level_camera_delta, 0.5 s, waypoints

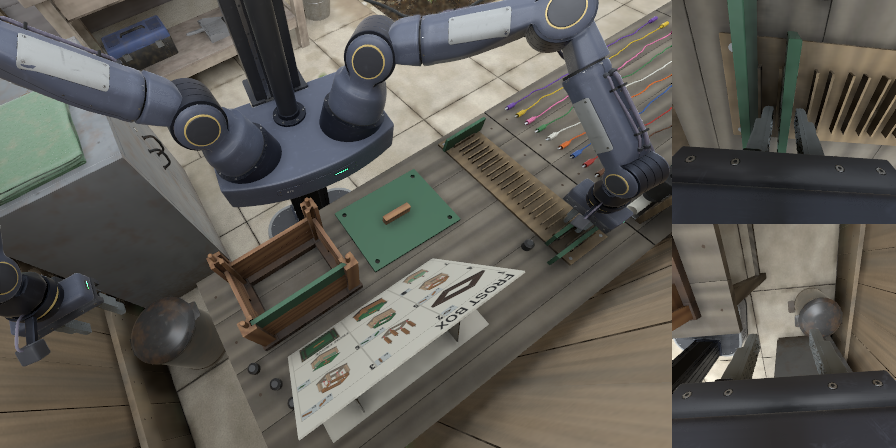R -493 576 123, 0 100 0, -84 0 -54, 56. L 523 739 365, 11 99 8, -54 -1 84, 23. Base. Camera 777, -8 88 46, 100 9 0

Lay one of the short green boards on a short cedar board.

R500501499501501499500 L500502500500501499477 B500500500
